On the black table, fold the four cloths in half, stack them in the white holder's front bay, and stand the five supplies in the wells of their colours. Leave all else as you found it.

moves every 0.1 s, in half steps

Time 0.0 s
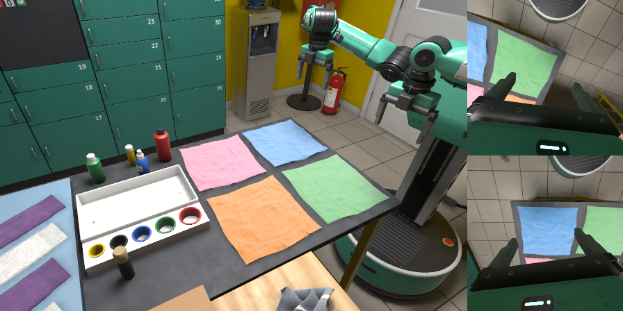C538 R573606503499600500562500421110e590570593 L614607419501600499562499422110e684562359

R503498501 L503498501
B500499501
B498495503
B497489505
B495483508
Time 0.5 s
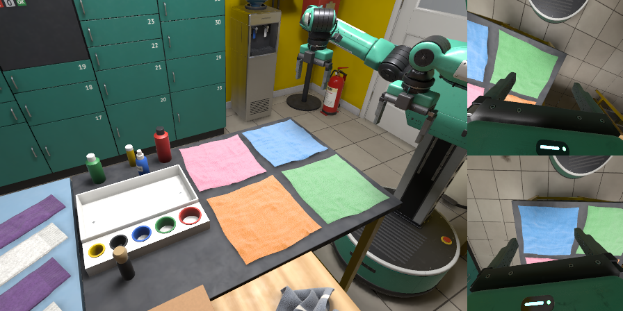C538 R571606505499600500563501422110e588571594 L614607421501600499563499422110e684562361

B494478511
B492473514
B491468516
B490463519
R503498501 B489459521
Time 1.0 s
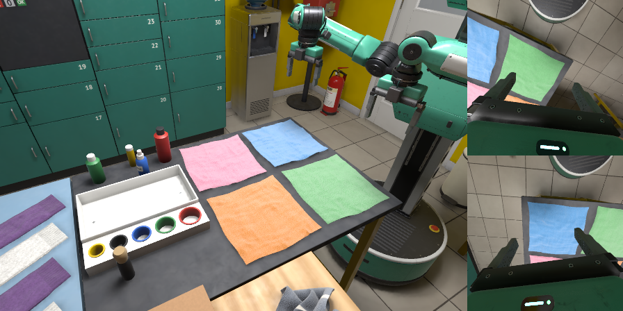C538 R565606511499600500567500425110e576571602 L612607430501600499567499426110e684562375

B488454523
B487450525
B486446527
B485444529
B484440531
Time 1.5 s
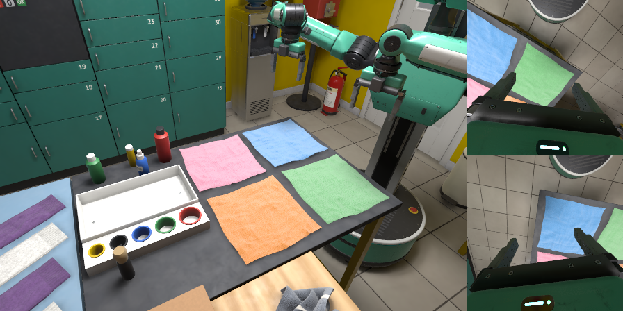C538 R550606524499600500575500433110e554571614 L606607448501600499575499434110e684562398

B484437532
B483434533
B483433534
B482431535
B482429536
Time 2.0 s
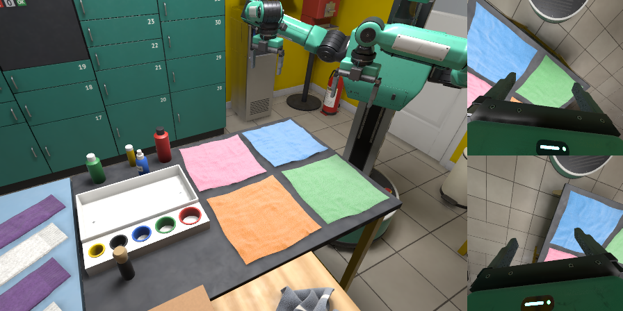C538 R531606536500600500583500444110e523571626 L596607468501600499583499444110e680562429

B482429535
B482429536
B482430536
B482430536
B482430535
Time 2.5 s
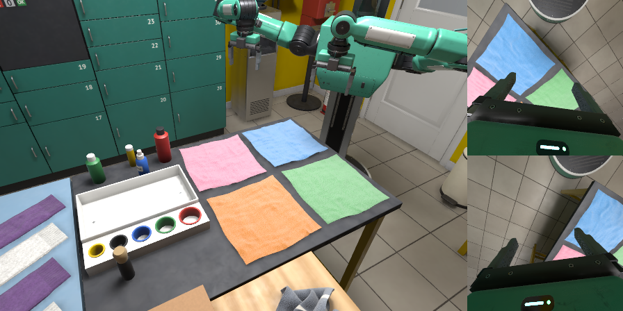C538 R509606546499600500589500455110e489570634 L583607488501600500590499456110e672563460

L503498501 B482431534
B483433534
B484437532
B484439531
B485442529
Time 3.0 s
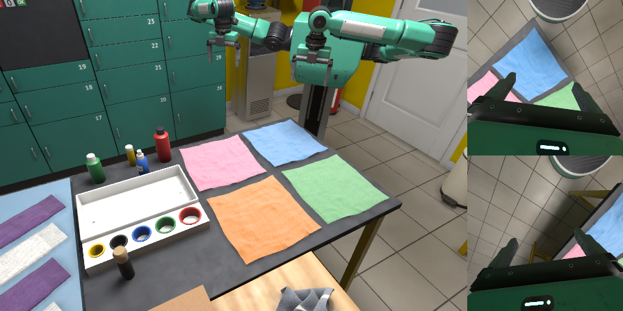C538 R488606553500600500594500467110e457570638 L568607504501600500595499467110e660563489

B486445528
B487450526
B487453524
B488458521
B490462519
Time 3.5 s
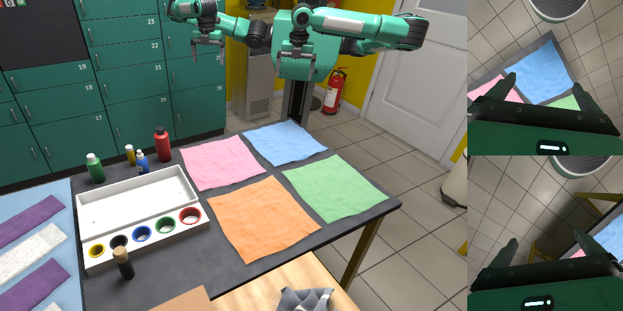C538 R472606556500600500597500476110e432570638 L557607516501600500597499476110e649563509

B491467517
B492471515
B494476512
B495482509
B496488506
